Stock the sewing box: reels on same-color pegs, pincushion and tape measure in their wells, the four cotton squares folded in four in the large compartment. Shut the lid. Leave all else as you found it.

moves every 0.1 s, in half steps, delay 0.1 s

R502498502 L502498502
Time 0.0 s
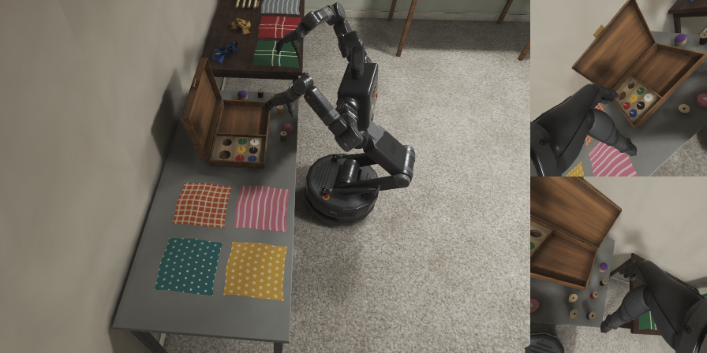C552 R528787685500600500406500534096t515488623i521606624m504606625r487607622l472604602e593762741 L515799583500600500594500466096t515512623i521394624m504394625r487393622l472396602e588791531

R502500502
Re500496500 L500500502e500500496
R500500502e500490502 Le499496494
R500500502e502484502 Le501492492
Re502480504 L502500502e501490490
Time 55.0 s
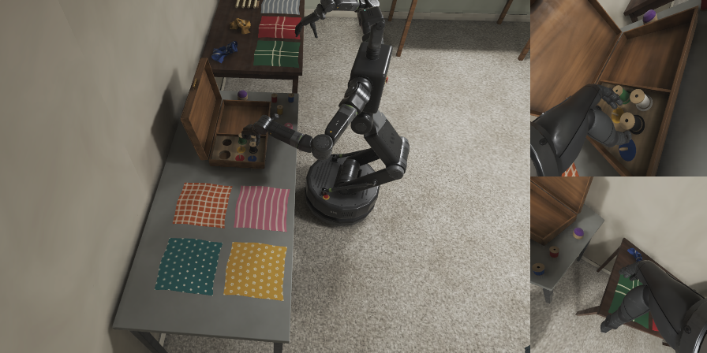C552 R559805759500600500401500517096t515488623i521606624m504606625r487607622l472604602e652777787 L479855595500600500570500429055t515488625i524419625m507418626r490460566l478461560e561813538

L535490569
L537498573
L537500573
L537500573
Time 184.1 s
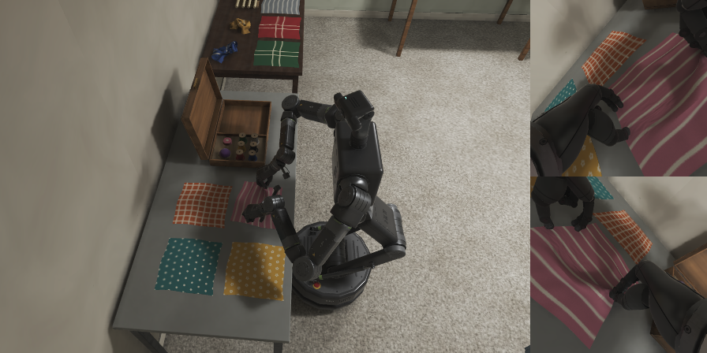C552 R494875529498600500402498481000t513543624i523541622m507552626r490543556l478542551e532817612 L483878482502600500594498467040t515481624i523426625m507426625r490459566l478461559e537845403

R500500500t502484501i502524504m499515499r500496505l501497505
Rt502477501i503529502m498520499r500498508l501498507
R498502498500500498500t503473501i501526501m498520499r500499506
Rt501486500i500514499m499511500l500500503
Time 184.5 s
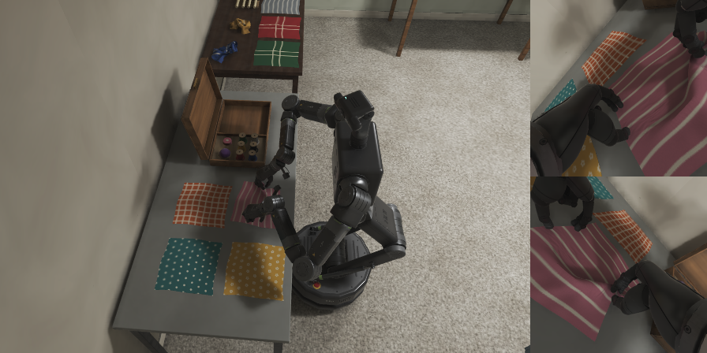C552 R494876529499600500402499481025t515527625i524565626m507568625r490540563l479539557e532817612 L483878482502600500594498467040t515481624i523426625m507426625r490459566l478461559e537845403

R498502500t500496500m500503500r500500502l500500502
R498502500502500500500
R498502500502500498500
R500502498
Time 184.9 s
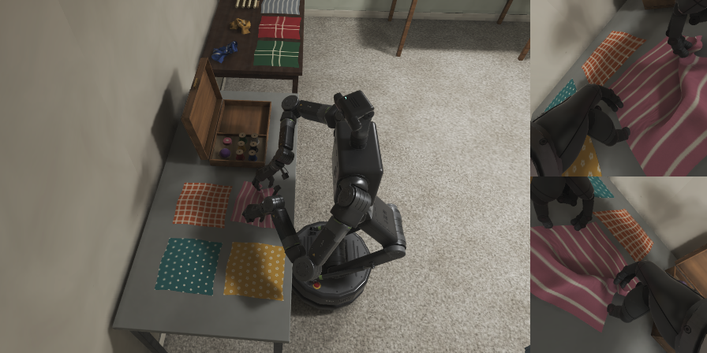C552 R494877529500600500402500481041t515519624i524574625m506575625r490540566l479539560e531817611 L483878482502600500594498467040t515481624i523426625m507426625r490459566l478461559e537845403

R500502500
R500502500500500498500
R498502500
hold
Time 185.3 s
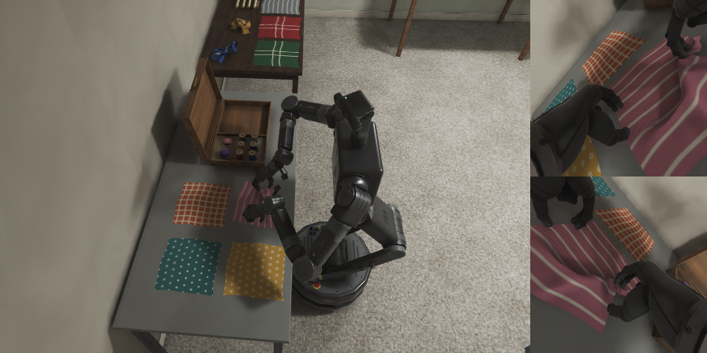C552 R493877529501600500402501481040t515519624i524574625m506575625r490540566l479539560e531817611 L483878482502600500594498467040t515481624i523426625m507426625r490459566l478461559e537845403

R500502500
R500502500500500498500
hold
hold
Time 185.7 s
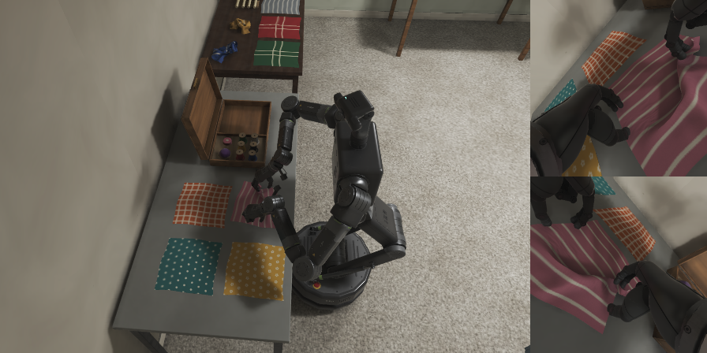C552 R493878529502600500402502481040t515519624i524574625m506575625r490540566l479539560e531818611 L483878482502600500594498467040t515481624i523426625m507426625r490459566l478461559e537845403

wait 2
R500496500t500495500i500505500m500505500
R498494500t500493500i500508500m500507500
R498492498
R496490498502500500500
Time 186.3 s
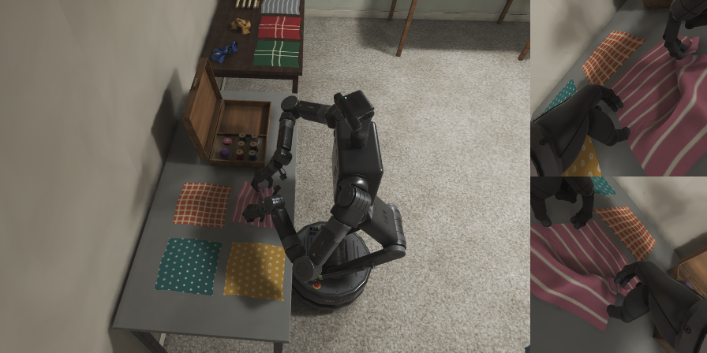C552 R492877528502600500402502481051t515514625i524580625m506580625r490540566l479539560e531817611 L483878482502600500594498467040t515481624i523426625m507426625r490459566l478461559e537845403

R496486498
R494484499
R494482499e494484499
R494482499
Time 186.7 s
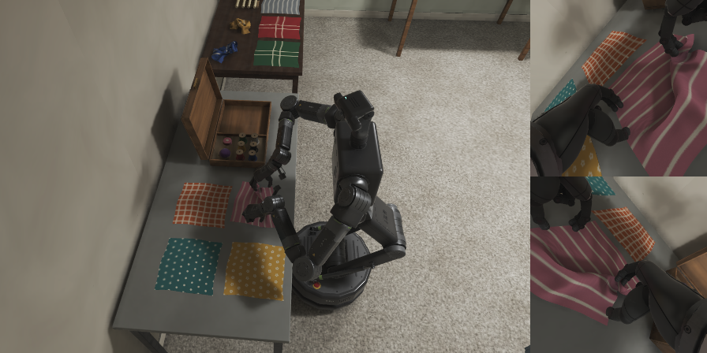C552 R491875528503600501402503481054t515512624i524582625m506582625r490540566l479539560e530815610 L483878482502600500594498467040t515481624i523426625m507426625r490459566l478461559e537845403

R494484499
R496488498
hold
R500494500
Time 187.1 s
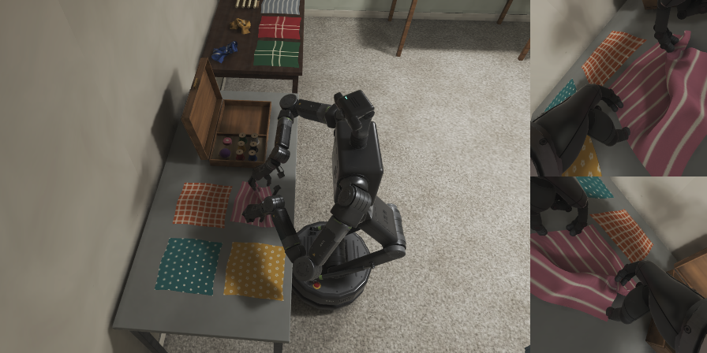C552 R490872528503600501402503481055t515512624i524582625m506582625r490540566l479539560e529814610 L483878482502600500594498467040t515481624i523426625m507426625r490459566l478461559e537845403

R500496500
hold
hold
hold
hold
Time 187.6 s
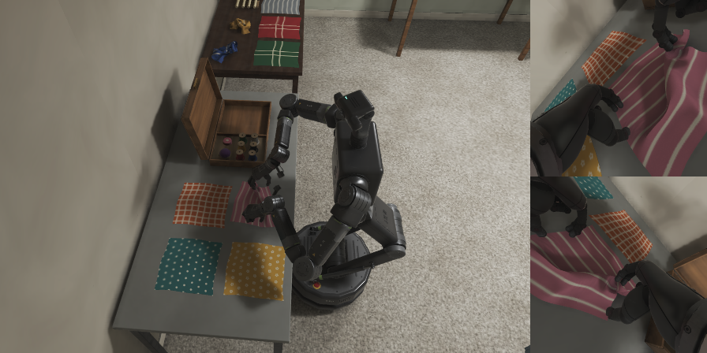C552 R490872528503600501402503481055t515512624i524582625m506582625r490540566l479539560e529813610 L483878482502600500594498467040t515481624i523426625m507426625r490459566l478461559e537845403

R504500500
R504502500
R508506499
R510508497
R514510497
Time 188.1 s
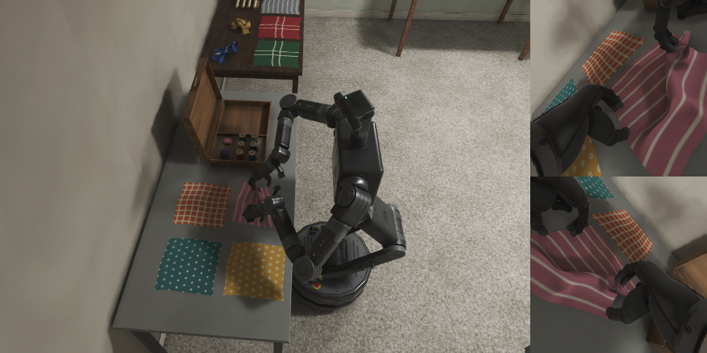C552 R491874527503600501402503481055t515512624i524582625m506582625r490540566l479539560e529815609 L483878482502600500594498467040t515481624i523426625m507426625r490459566l478461559e537845403

R516510496
R520512496
R522510496
R520508498
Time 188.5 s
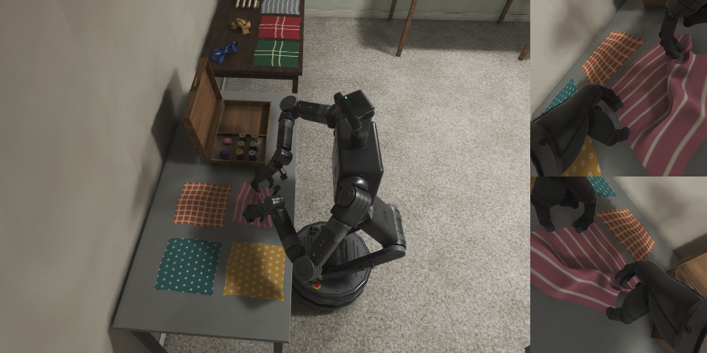C552 R494876527503600501402503481055t515512624i524582625m506582625r490540566l479539560e530817609 L483878482502600500594498467040t515481624i523426625m507426625r490459566l478461559e537845403

R520506500
R522506500
R522504500
R522502500
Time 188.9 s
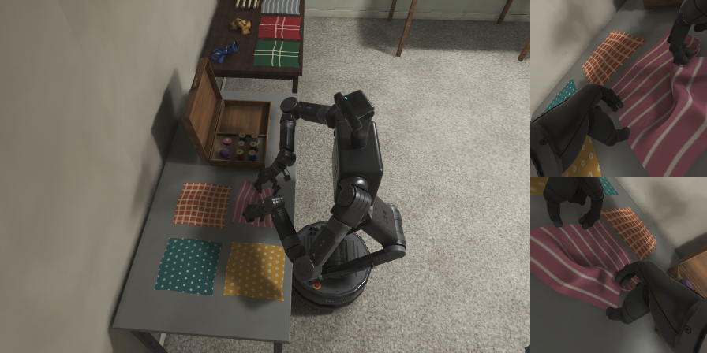C552 R498878526503600501402503481055t515512624i524582625m506582625r490540566l479539560e531819609 L483878482502600500594498467040t515481624i523426625m507426625r490459566l478461559e537845403

R522500500
R524500500
R522500500e500500502
R520500498
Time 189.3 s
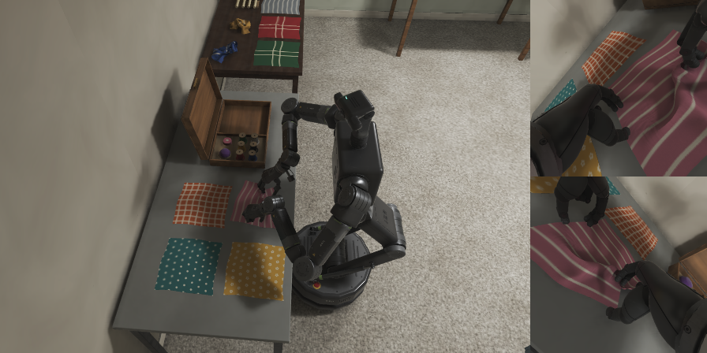C552 R503878526503600501402503481055t515512624i524582625m506582625r490540566l479539560e531820610 L483878482502600500594498467040t515481624i523426625m507426625r490459566l478461559e537845403

R516500498
R512500499
R508498501
R504498502
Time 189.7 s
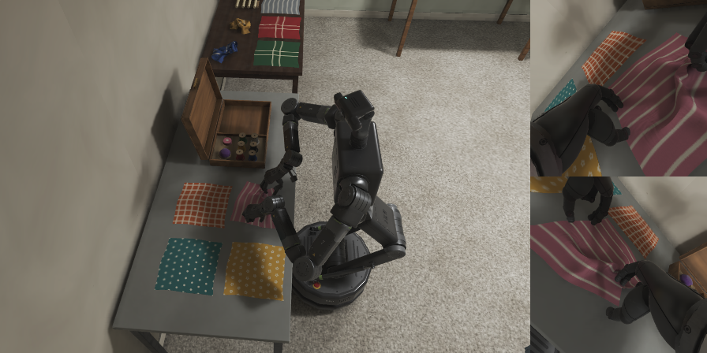C552 R505878526502600501402503481055t515512624i524582625m506582625r490540566l479539560e531820610 L483878482502600500594498467040t515481624i523426625m507426625r490459566l478461559e537845403

hold
hold
Rm498512501
hold
Rm498512500
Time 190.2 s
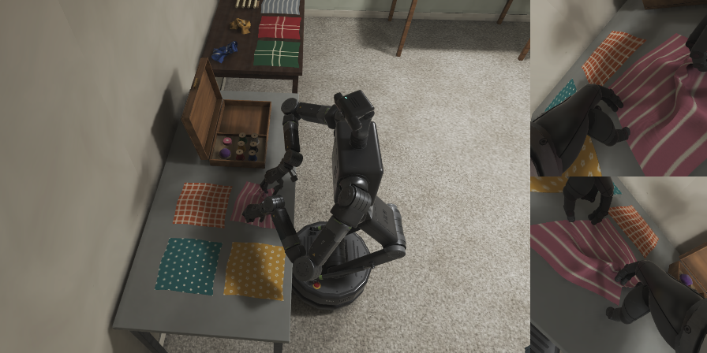C552 R505878526503600501402503481059t515512624i524582625m505591626r490540566l479539560e532820610 L483878482502600500594498467040t515481624i523426625m507426625r490459566l478461559e537845403

Rm499512499
Rm500512499
Rm500512498
Rm500510499
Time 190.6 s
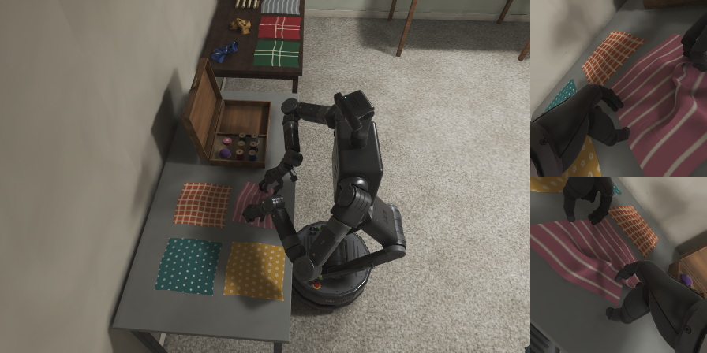C552 R505878526503600501402503481068t515512624i524582625m504607624r490540566l479539560e532820610 L483878482502600500594498467040t515481624i523426625m507426625r490459566l478461559e537845403

Rm500507499
Rm500505500
Rm500504500
hold
hold
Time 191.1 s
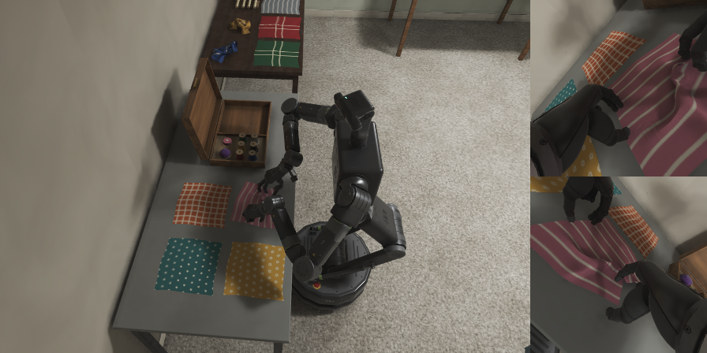C552 R505878526503600501402503481072t515512624i524582625m504615624r490540566l479539560e532820610 L483878482502600500594498467040t515481624i523426625m507426625r490459566l478461559e537845403

hold
R502494500
R502490500
R502484500
R502478500
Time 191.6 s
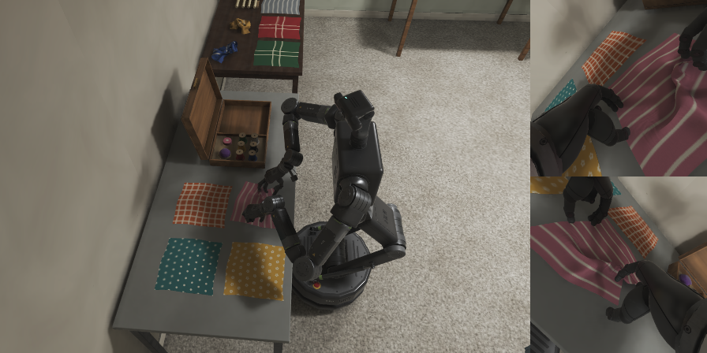C552 R505876526503600501402503481072t515512624i524582625m504615624r490540566l479539560e531819610 L483878482502600500594498467040t515481624i523426625m507426625r490459566l478461559e537845403

R500470500
R500466500
R500470500
R502474500
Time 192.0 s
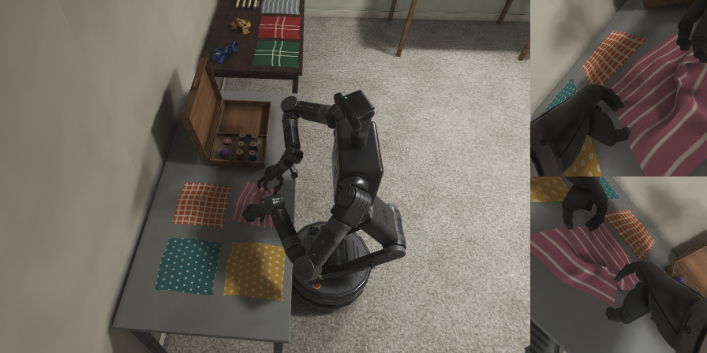C552 R505871526503600501402503481072t515512624i524582625m504615624r490540566l479539560e530817610 L483878482502600500594498467040t515481624i523426625m507426625r490459566l478461559e537845403

R502482502
R502488502
R502494500
Re498492502
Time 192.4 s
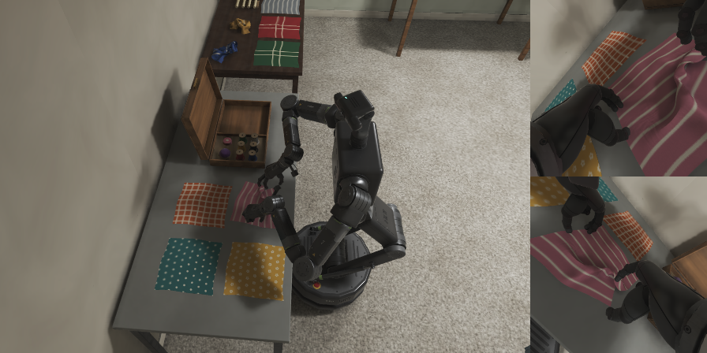C552 R505868526503600501402503481072t515512624i524582625m504615624r490540566l479539560e530816610 L483878482502600500594498467040t515481624i523426625m507426625r490459566l478461559e537845403

hold
R500498500
hold
Rt500499500i499501501m500499500
Rt500494501i498507502m500482501
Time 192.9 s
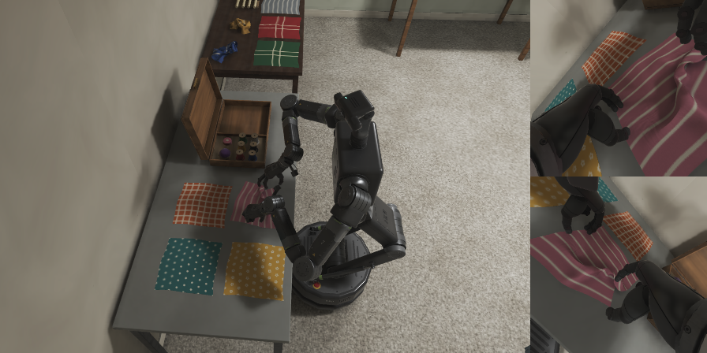C552 R505868526503600501402503481072t515512624i524582625m504615624r490540566l479539560e530815610 L483878482502600500594498467040t515481624i523426625m507426625r490459566l478461559e537845403

Rt500486501i495515501m500448489
Rt500480499i494519498m501436465
Rt501483498i494515497m502455455
Rt500490498m502481464
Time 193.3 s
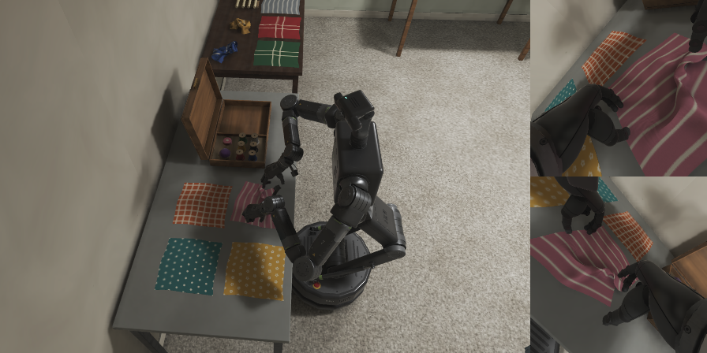C552 R505868526503600501402503481069t515492624i517602625m505548592r490540566l479539560e530815610 L483878482502600500594498467040t515481624i523426625m507426625r490459566l478461559e537845403

Rt500496499i498503499
Rm500498493
hold
Rm500500499 Lt500500501i500498501
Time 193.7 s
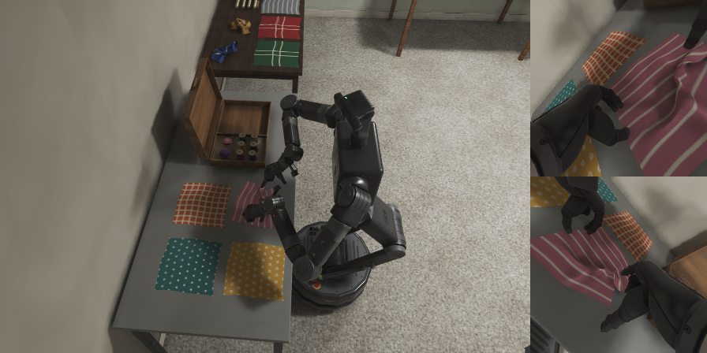C552 R505868526503600501402503481072t515488623i515606624m506544575r490540566l479539560e530815610 L483878482502600500594498467040t515481624i523426625m507426625r490459566l478461559e537845403

Lt500507502i499491502m499508497
Lt500518501i496481501m498522480
Lt500526499i494477499m499528461
Lt500523497i494479497m501519456
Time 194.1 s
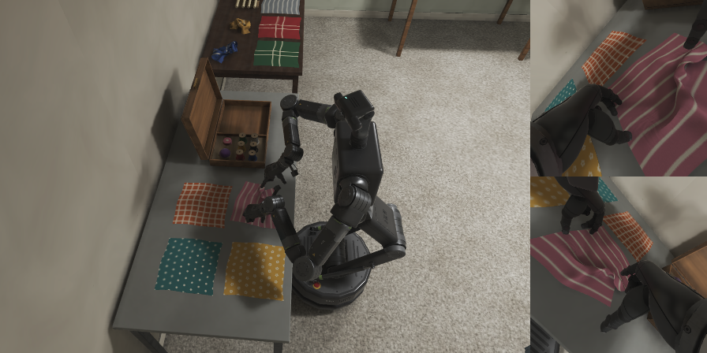C552 R505868526503600501402503481072t515488623i515605624m506544575r490540566l479539560e530815610 L483878482502600500594498467055t515498626i520407627m505449603r490459566l478461559e537845403

Li495488497m501507473
hold
Lm500500497
Lm500500498
Rt500505501i500495501 Lt500490502i500505502
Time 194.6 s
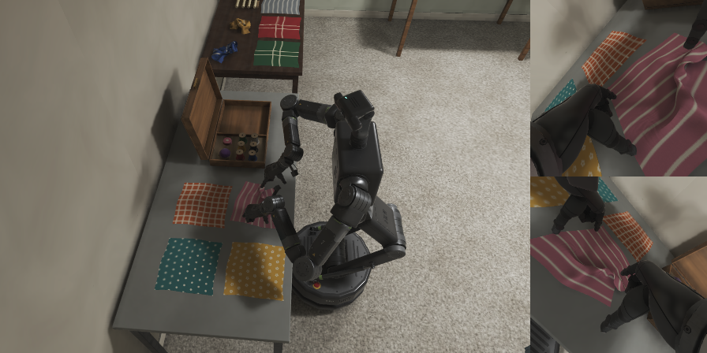C552 R505868526503600501402503481072t515488623i515605624m506544575r490540566l479539560e530815610 L483878482502600500594498467071t515512623i515394624m506456575r490459566l478461559e537845403

R502500500t500510501i500489501 Lt500484502i500511502
R502500500500498498500t500512501i500488501 Lt500485501i500511501
R504500502500498496500t500513500i500487500 Lt500489500i500512500
R504500502500500496500t500512500i500487500 Lt500491500i500510500
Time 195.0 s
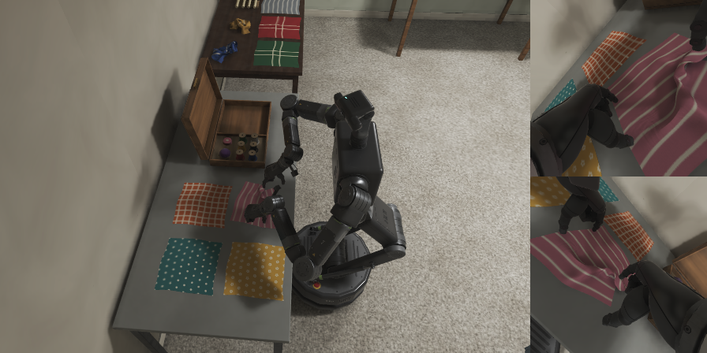C552 R506868526504600501402504480048t515504624i515589625m506544575r490540566l479539560e530815610 L483878482502600500594498467046t515494625i515410625m506456575r490459566l478461559e537845403

R504502502502500496500t500512500i500487500 L502500502t500488500i500512500
R504502500501500494500t500513500i500488500 Lt500488500i500511500
R504502500501500494500t500510500i500495500 Li500510500
R504502500499500494500t500502500i500496500 Lt501495499i501506499m500500499
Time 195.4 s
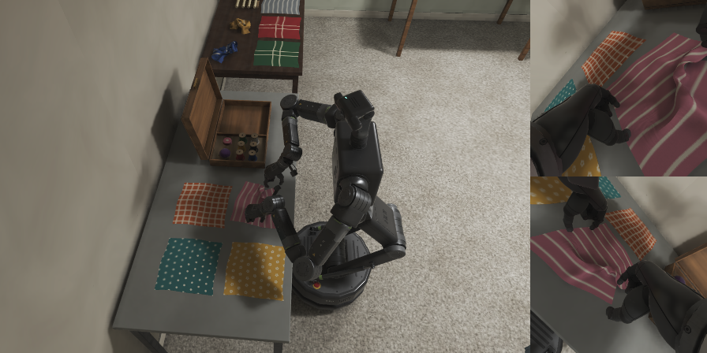C552 R506869526508600502402508481028t515517624i515576625m506544575r490540566l479539560e530815610 L483878482502600500594498467026t515481625i515423626m506456574r490459566l478461559e537845404

R504502502502500496500t500502500 Lt500502500i500502500
R506502501501500494500t500501500i500498500 Lt500499500i500504500
R506502501501500494500t501510499i501490499m500500498r500500498l500500498 L500498502t500490498i501512498m500500498r500500498l501500498
R504502500499500494500t500501500i500499500m500500499r500500501l501500500 Lt500497500i500503500m500500501r500501500l501500500
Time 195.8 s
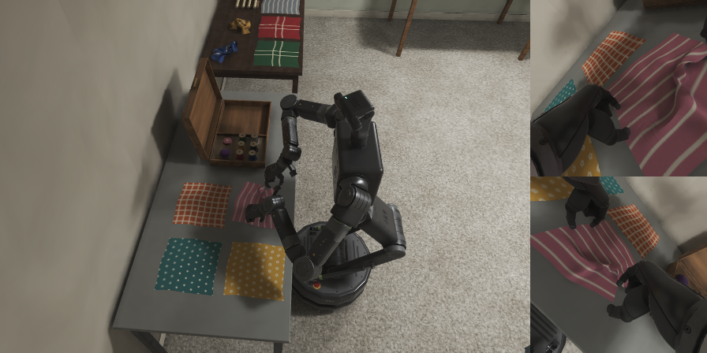C552 R507870527512599502403512481024t515520624i516572625m506544574r490540566l479539559e530815610 L483878482502600500594498467021t515479624i516429625m506456573r490459565l478461559e537845404

R504502500502500496500i499502500m500500501r500500501 Lt500502500i500497500m500500501r500500501
R504504502502500496500t499497500m500500501r500500501l500500501
R504506502502500496500 Li499497500
R504508502500500496500
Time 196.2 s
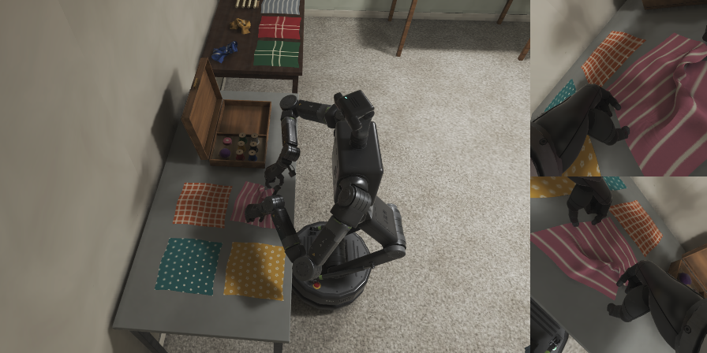C552 R508871527515599503403515481025t515519624i515574625m506544574r490540566l479539560e529815610 L483878482502600500594498467024t515480624i515426625m506456574r490460566l479461559e537845404

R504510500500500496500e498498498 L502500502
R502510500
R500510500
R500512500
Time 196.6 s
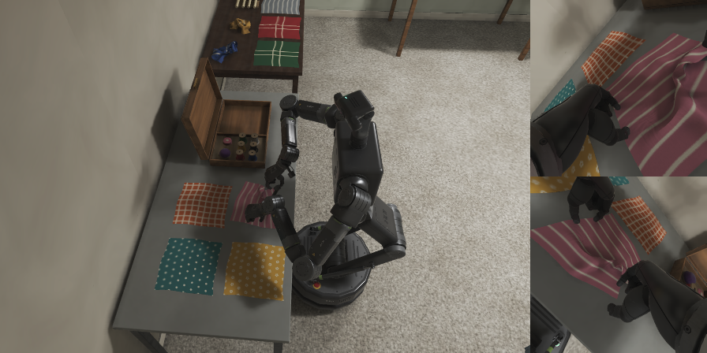C552 R508873527517598503403517481025t515519624i515574625m506544574r490540566l478539560e529815609 L483878483502600500594498467024t515480624i515426625m506456574r490460566l479461559e537845404

R502512500
R502512500
R502512500
R502512500
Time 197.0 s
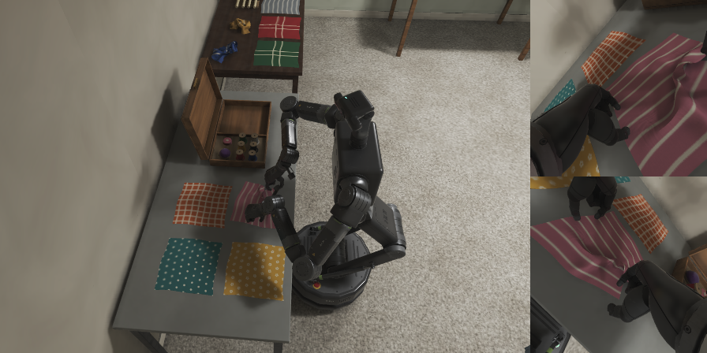C552 R508876527517598503403517481025t515519624i515574625m506544574r490540566l478539560e530817609 L483878483502600500594498467024t515480624i515426625m506456574r490460566l479461559e537845404

R502512500 L500500502
R500512502
R500510502
R500506500
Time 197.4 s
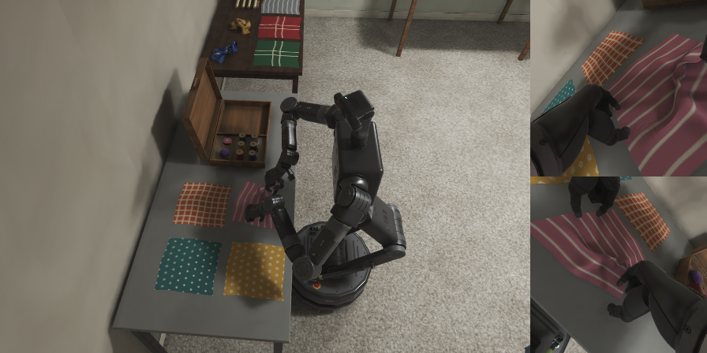C552 R508879527517598503403517481025t515519624i515574625m506544574r490540566l478539560e530818609 L483878483502600500594498467024t515480624i515426625m506456574r490460566l479461559e537845404

R502502500
R502500500
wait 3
R502500500
hold
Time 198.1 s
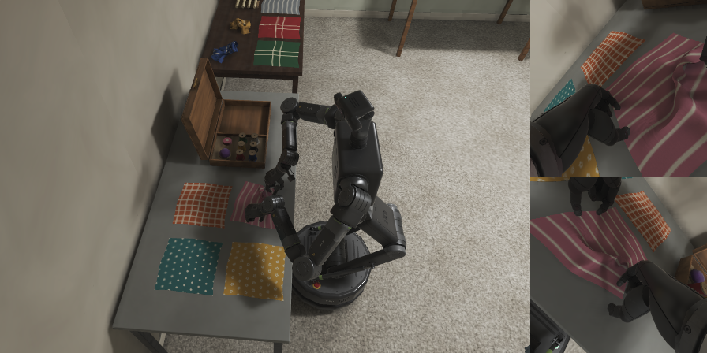C552 R508880527517599503403517481025t515519624i515574625m506544574r490540566l478539560e531819609 L483878483502600500594498467024t515480624i515426625m506456574r490460566l479461559e537845404

R502502500
hold
R502502500
hold
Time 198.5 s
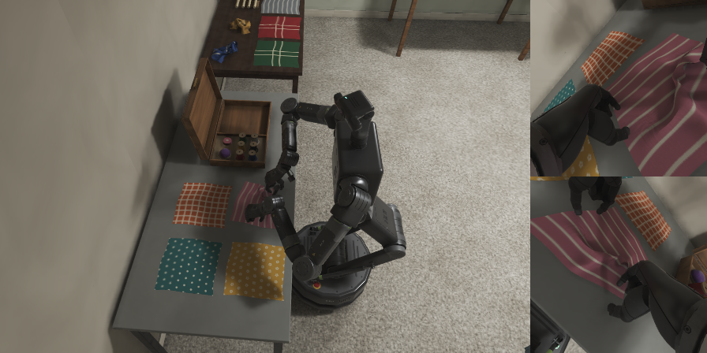C552 R508880527517599503403517481025t515519624i515574625m506544574r490540566l478539560e531819609 L483878483502600500594498467024t515480624i515426625m506456574r490460566l479461559e537845404

R502502500
R506500501
R514502501
R522502502
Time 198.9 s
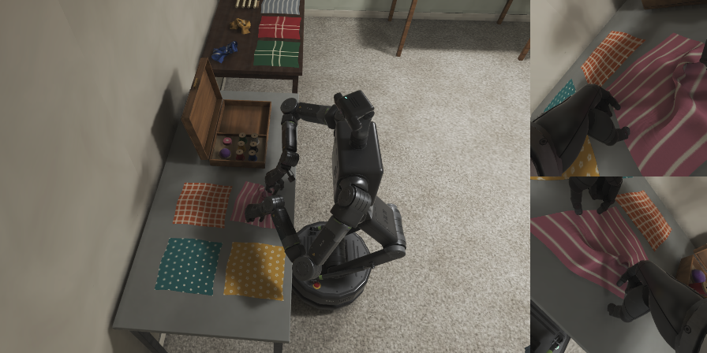C552 R509880527517599503403517481025t515519624i515574625m506544574r490540566l478539560e531820609 L483878483502600500594498467024t515480624i515426625m506456574r490460566l479461559e537845404

R526502502
R526500502
R524498500
R524498500
